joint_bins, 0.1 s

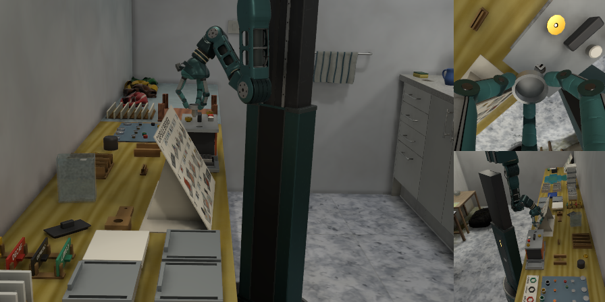R joints 104 -13 144 41 -109 131, 100 -213 242, 1 0 -100, -84 55 -1, 42, tips 0 -29 152, 27 15 152, -25 14 152. Torso joints 836. Base. Camera 1470 1143 620, -72 -63 -27, -66 75 3

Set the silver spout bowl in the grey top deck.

133 126 124 129 130 123 47 128 128 128 128 128 128 128 128 128 128 128 128 128
